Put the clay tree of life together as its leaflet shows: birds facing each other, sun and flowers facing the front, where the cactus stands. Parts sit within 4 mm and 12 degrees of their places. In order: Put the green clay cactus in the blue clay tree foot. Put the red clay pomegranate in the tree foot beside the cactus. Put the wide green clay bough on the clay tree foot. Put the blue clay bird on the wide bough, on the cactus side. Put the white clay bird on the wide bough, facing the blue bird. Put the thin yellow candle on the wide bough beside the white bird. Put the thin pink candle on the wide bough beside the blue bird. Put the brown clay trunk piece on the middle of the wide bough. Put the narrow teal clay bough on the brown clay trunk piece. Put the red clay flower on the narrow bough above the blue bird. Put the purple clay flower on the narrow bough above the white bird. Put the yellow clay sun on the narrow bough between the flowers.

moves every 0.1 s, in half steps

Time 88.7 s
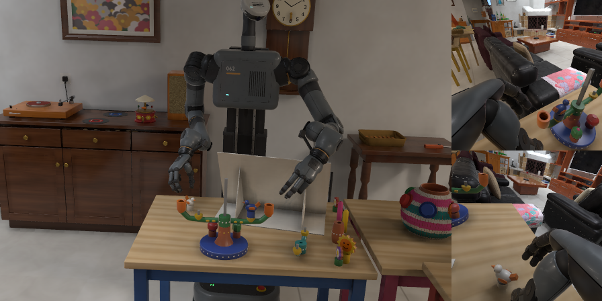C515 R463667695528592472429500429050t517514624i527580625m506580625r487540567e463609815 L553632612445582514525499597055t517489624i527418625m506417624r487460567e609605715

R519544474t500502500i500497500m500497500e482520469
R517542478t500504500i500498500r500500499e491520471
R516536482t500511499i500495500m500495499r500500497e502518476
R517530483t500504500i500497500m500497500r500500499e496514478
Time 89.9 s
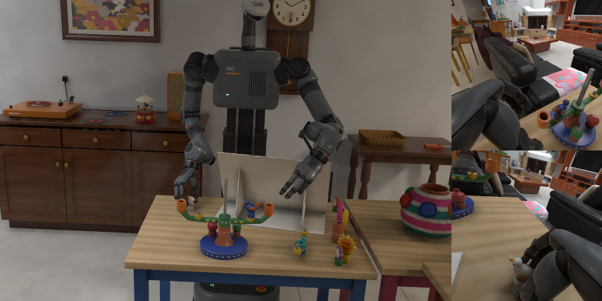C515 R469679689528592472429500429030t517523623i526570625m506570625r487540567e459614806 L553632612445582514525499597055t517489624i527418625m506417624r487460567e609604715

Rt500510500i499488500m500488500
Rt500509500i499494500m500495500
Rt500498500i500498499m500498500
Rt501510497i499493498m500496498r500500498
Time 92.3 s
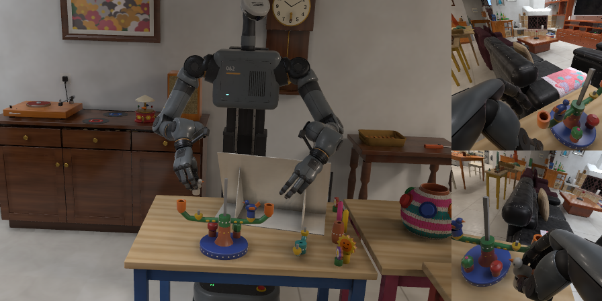C515 R476642636538592491475501403015t517531622i525563625m506562625r486542556e435616751 L553632612445582514524499597055t517489624i527418625m506417624r487460567e609604715

R517472377497470500500
R517486385497472500500
R514500401498478499500
R508518433498484499500
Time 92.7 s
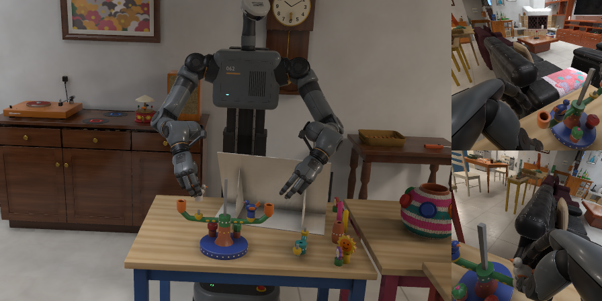C515 R480639613539592498494501400015t517531622i525563625m506562625r486542556e437606727 L553633612445582514524499597055t517489624i527418625m506417624r487460567e609604715

R503526466499490502500
R502522489499496502500
hold
Rt504523492i499483494m500486493r500501500
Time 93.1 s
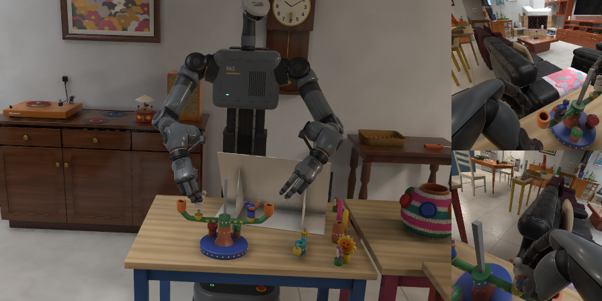C515 R480643611538592499498500400015t517531622i525563625m506562625r486543556e440604722 L553632612445582514525499597055t517489624i527418625m506417624r487460567e609604715

Rt504520494i499485495m500488494
hold
hold
R499504502496500499500
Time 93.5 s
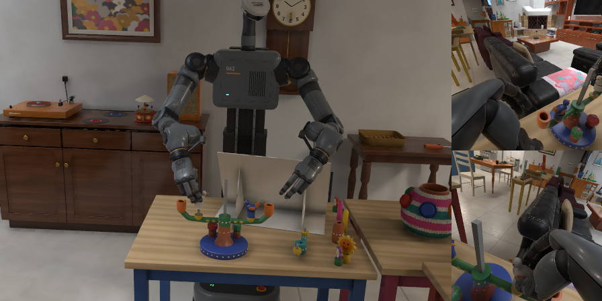C515 R480643611539592499497500400016t517530623i525563625m506561625r486543556e440605723 L553632612445582514525499597055t517489624i527418625m506417624r487460567e609604715

R500508503490502499500
R500510503486504498500
R499512502483504498500
R499512502486504498500
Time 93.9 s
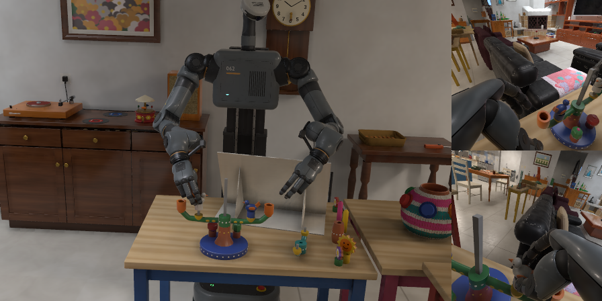C515 R480646611539591488495489401016t517530623i525563625m506561625r486543556e440608727 L553632612445582514525499597055t517489624i527418625m506417624r487460567e609604715

R500512503
R502510501
R500512500
R500512500
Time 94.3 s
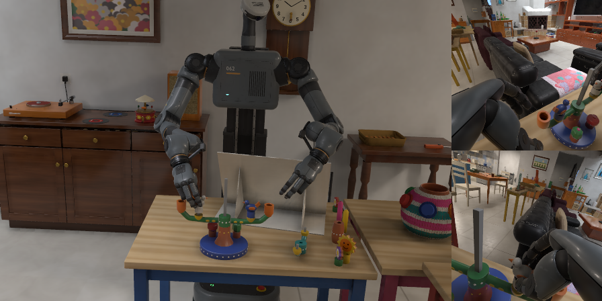C515 R480648611540591487494488401016t518530623i525563625m506561624r486543556e441609728 L553632612445582514525499597055t517489624i527418625m506417624r487460567e609604715

R500512500
R500510500
R500510500
R500508500
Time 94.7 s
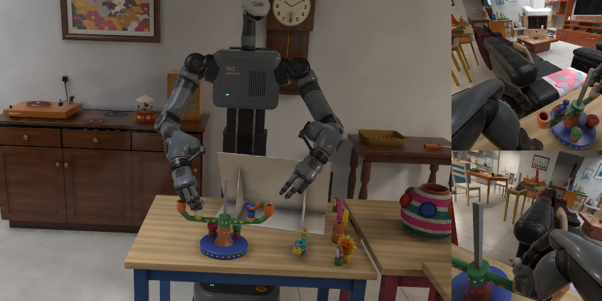C515 R480650611540591486494488401016t518530623i525563625m506561624r486543556e441609728 L553632612445582514525499597055t517489624i527418625m506417624r487460567e609604715

Rt502521493
Rt502523491i499484494m500488494
Rt503526490i499482494m500487493
Rt503529488i498481493m500485492
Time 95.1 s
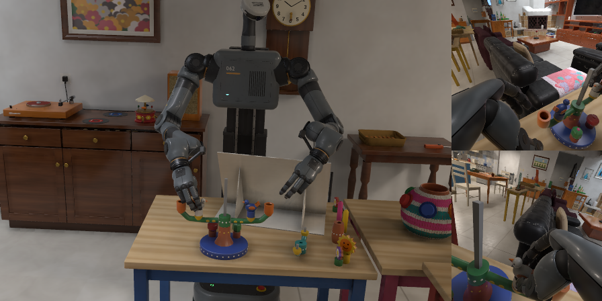C515 R480650611540591487494488401015t517531623i525563625m506561625r486543556e441609728 L553632612445582514525499597055t517489624i527418625m506417624r487460567e609604715

Rt502515495i499490497m500492496
Rt500499500i500499500m500499500
Ri500501500m500501500
Rt500498500i500502500m500502500
Rt500498500i500502500m500503500
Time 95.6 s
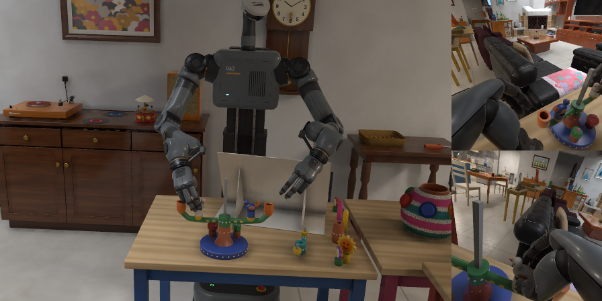C515 R480650611540591487494488401019t517529623i525566625m506563625r486543556e441609729 L553632612445582514525499597055t517489624i527418625m506417624r487460567e609604715

Rt500497500i500502500m500503500
Rt500491500i501509499m500510500r500498503
Ri501507499r500499504
Rt500495501r500498507
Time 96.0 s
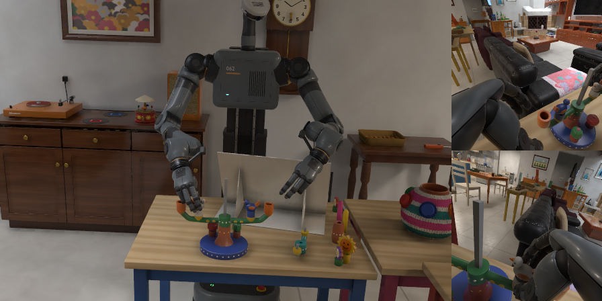C515 R480650611539591487494488401035t517521623i526573625m506572625r487542559e441610729 L553632612445582514525499597055t517489624i527418625m506417624r487460567e609604715

Ri500501500r500499506
Rr500497509
Rr500499509
Rr500500508
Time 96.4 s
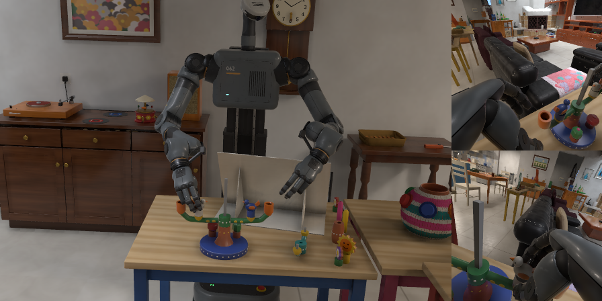C515 R480650611539591486494488401036t517521624i526573625m506573625r487539569e441610729 L553632612445582514525499597055t517489624i527418625m506417624r487460567e609604715

Rr500501505
Rr500500504
R500504500r500500503
R494498500 L507502501500498500500
R486486501 L520506507500494500500
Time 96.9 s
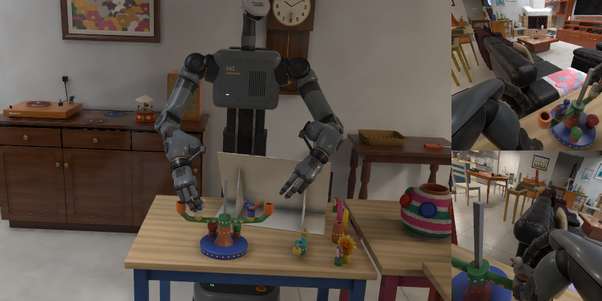C515 R480650611539591486494488401036t517521624i526573625m506573625r487539572e441609729 L554632612445582514524500597055t517489624i527418625m506417624r487460567e609605716

R470462501r500501500 L545514512500488500500t500499500i500501500m500501500r500500499
R458436503501498498500r500501495 L571520516500480500500t500494500i500503500m500503500r500500498
R435434508504496495500t500499500m500501500r500500494 L593522517500474500500t500500499i500501500m500501500r500500499
R412454513506492490500r500500495 L609522520498472499500t500494499i500503499m500503499r500500499
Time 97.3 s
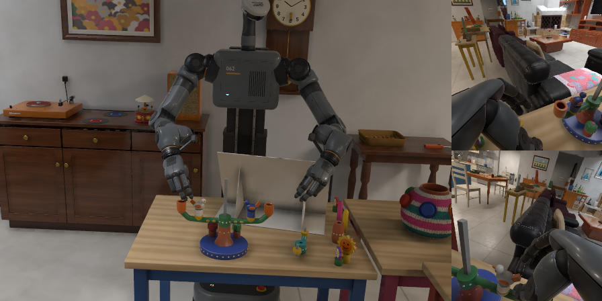C515 R470639611541591488495489401036t517521624i526573625m506573625r487540569e434606729 L568636615443582506510500599050t517486624i527420625m506419624r487460566e614607724

R398492520507488485500i500501500m500501500 L614526527500470500500t500501500i500501500m500501500r500500501
R395538523510486482500 L613526537500468500500
R402562524510488482500t500499500i500502500m500501500 L607524548500468500500t500501500
R411558521509490484500i500501500 L605524559501468498500
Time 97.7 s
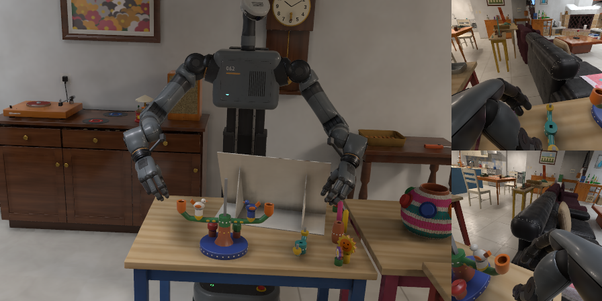C515 R449644616552586498503496400038t517520624i526574625m506574625r487540567e425601731 L592641622443582493487500599049t517486624i527420625m506420624r487460567e621609740

R426540518508492488500 L600524568501468498500t500498500i500501500m500501500
R446520514507494492500 L595524574498468499500t500494500i500504500m500503500r500500498
R467506508503496497500 L588526582498468499500t500499500i500501500m500501500r500501500
L582528589500468500500t500494500i500503500m500503500r500500499
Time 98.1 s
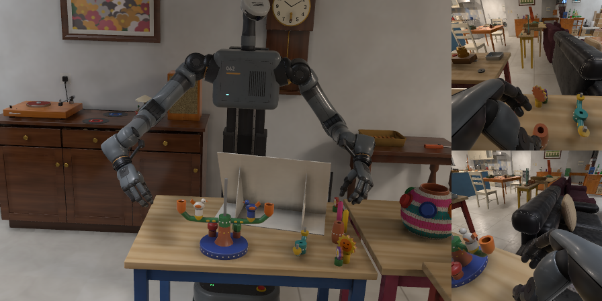C515 R437650620557582504508499400039t517519624i526575625m506575625r487540567e424598728 L613647637448583479463500593043t517482624i526423625m506422624r487460566e622611760

L570530587500470500500t500501500i500501500m500501500r500500501
L558534582500474500500i500501500
L537534564501478498500
L512532535501484498500
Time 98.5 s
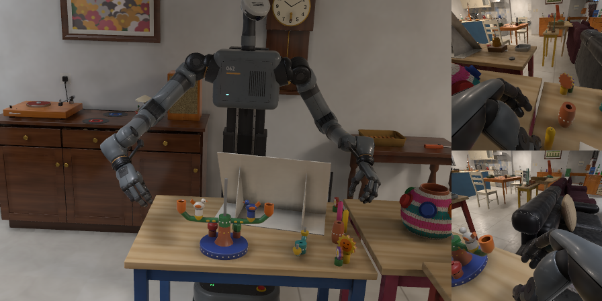C515 R437650620557582504508499400039t517519624i526575625m506575625r487540567e424597728 L626653654453583469446500584043t517483624i526424625m506423624r487460566e617612778

L497526513500492500500
hold
R500500500
L500500500
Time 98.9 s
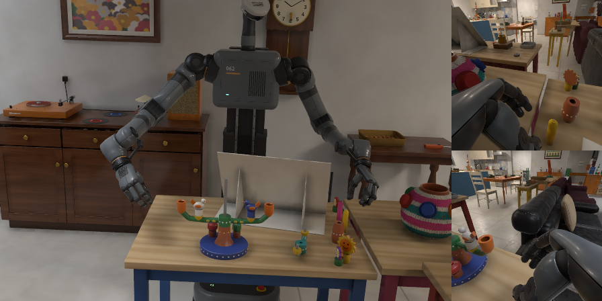C515 R437650620557582504508500400039t517519624i526575625m506575625r487540567e424597728 L626657655454583467443501582043t517483624i526424625m506423624r487460566e614613779

hold
L495506496
L488518490
L480532483t500499500m500501500
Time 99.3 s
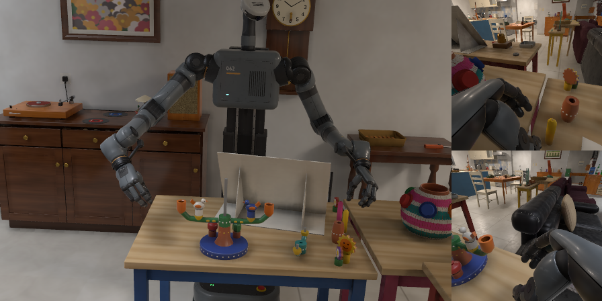C515 R437650620557582504508499400039t517519624i526575625m506575625r487540567e424597728 L625659654454583468443500582043t517483624i526424625m506423624r487460566e613614778

L476540476
L471540475i500502500
L471536478t500493499i500505499m500503499r500500499
L476528482t500498500i500503500m500502500r500500501
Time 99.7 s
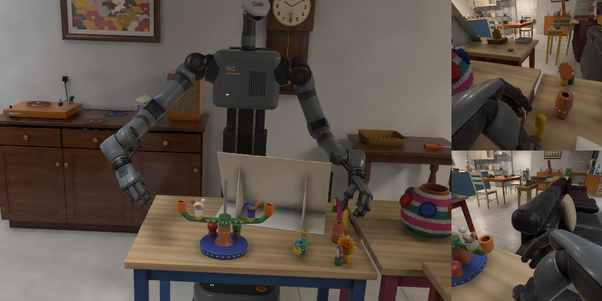C515 R437650620557582504508500400039t517519624i526575625m506575625r487540567e424597728 L619667649454583468443500582040t517481624i526425625m506424624r487460566e608617773

L478526486t500496500i500503500r500500501
L482518490t501486498i499508499m500507499r500500498
L491508495t500501500i500501500m500500501r500500499
L498502499t500491498i500505499m500505499r500500498
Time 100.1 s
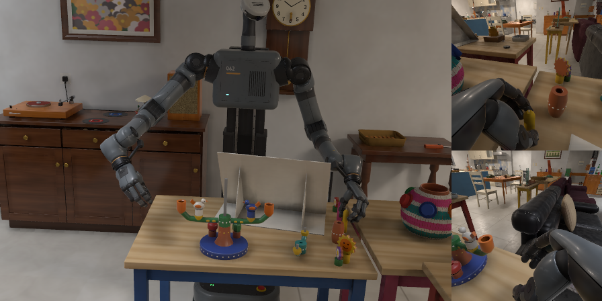C515 R437650620557582504508500400039t517519624i526575625m506575625r487540567e424597728 L615671647454583468443500582025t517472623i525432624m506430624r487460565e605619770

Lt499506501i500497501m500499501r500500501
Li500498500
Lt500500501i500503500m500504500
Lt500496500m500505500r500500501
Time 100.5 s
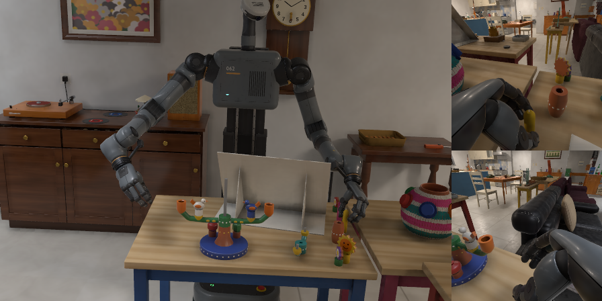C515 R437650620557582504508500400039t517519624i526575625m506575625r487540567e424597728 L616671647454583468443500582030t516476623i526430625m506430625r487460566e605619770

hold
Lt500496500i500504500m500504500
Lt500497500i500504500m500505500
Lt500497500
